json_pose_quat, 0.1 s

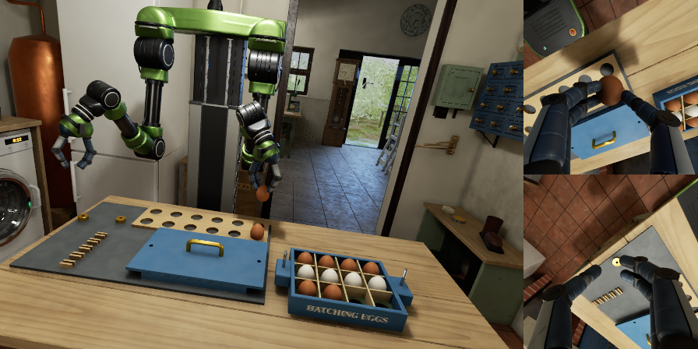R 467 -303 180, 11 -8 -99, -82 56 -14, 25, tips 0 -22 145, 12 20 146, -12 20 146. L 392 293 165, 3 6 -100, 50 86 7, 27, tips 0 23 145, 12 -21 146, -12 -22 147. Base. Camera 1275 336 501, -95 -6 -32, -10 99 12
{"right": {"position": [0.467, -0.303, 0.180], "rotation": [0.032, -0.467, 0.882, -0.063], "gripper": 0.025, "thumb": [0.000, -0.022, 0.145], "index": [0.012, 0.020, 0.146], "middle": [-0.012, 0.020, 0.146]}, "left": {"position": [0.392, 0.293, 0.165], "rotation": [0.008, 0.259, 0.965, 0.032], "gripper": 0.027, "thumb": [0.000, 0.023, 0.145], "index": [0.012, -0.021, 0.146], "middle": [-0.012, -0.022, 0.147]}, "base": [0.000, 0.000, 0.000]}

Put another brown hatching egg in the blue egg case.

{"right": {"position": [0.468, -0.306, 0.179], "rotation": [0.032, -0.467, 0.882, -0.062], "index": [0.012, 0.021, 0.146], "middle": [-0.012, 0.021, 0.146]}, "left": {"position": [0.392, 0.291, 0.166], "rotation": [0.008, 0.259, 0.965, 0.033], "gripper": 0.012, "thumb": [0.000, 0.015, 0.143], "index": [0.012, -0.016, 0.144], "middle": [-0.012, -0.015, 0.145]}, "base": [0.000, 0.010, 0.000]}
